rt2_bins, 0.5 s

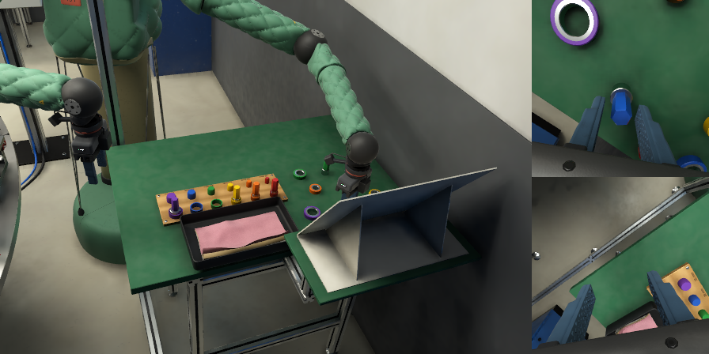R 776 136 1011, 0 0 -100, -99 12 0, 59. L 708 824 835, 0 0 -100, -69 72 -1, 35. Base. Camera 1693 437 1771, -76 10 -64, 7 99 7

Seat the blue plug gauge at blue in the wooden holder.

0 128 128 128 128 128 128 117 128 128 118 128 128 128 185 128 128 128
